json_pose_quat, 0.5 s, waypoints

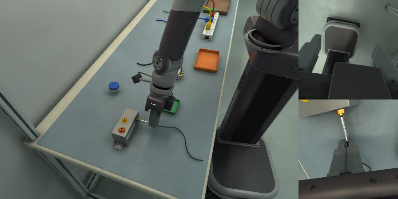R 255 -507 886, 23 -14 -96, -94 22 -26, 5. L 449 -17 959, 0 0 -100, 0 -100 0, 94. Camera 630 -448 1420, -66 -13 -74, -16 99 -3
{"right": {"position": [0.255, -0.507, 0.886], "rotation": [0.048, -0.610, 0.780, -0.129], "gripper": 0.005}, "left": {"position": [0.449, -0.017, 0.959], "rotation": [0.001, -1.000, 0.000, 0.001], "gripper": 0.094}}

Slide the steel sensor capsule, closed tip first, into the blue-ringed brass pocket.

{"right": {"position": [0.255, -0.513, 0.887], "gripper": 0.000}, "left": {"rotation": [0.001, -1.000, 0.000, 0.000]}}
